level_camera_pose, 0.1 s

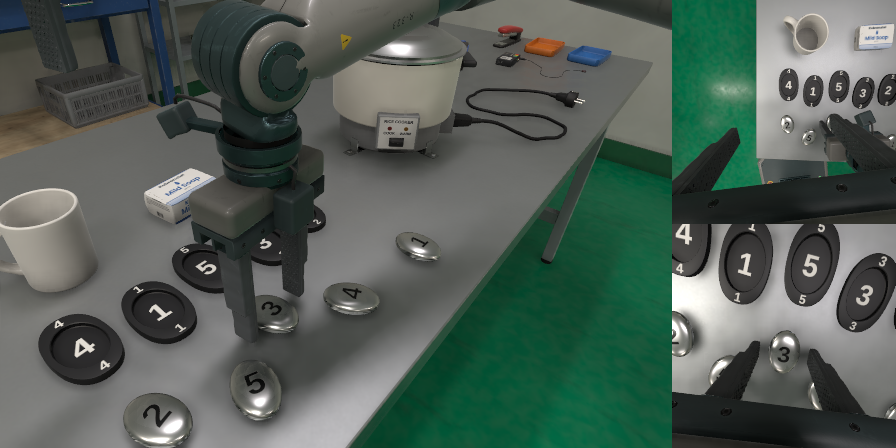R -58 357 337, 0 100 0, 54 0 84, 68. L -221 93 256, 0 100 0, 46 0 89, 128. Camera 381, 2 59 81, 100 -3 0
R486589334500600500554500584068 L445523314500600500546500589128

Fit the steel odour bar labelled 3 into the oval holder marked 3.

R485590334500600500554500584068
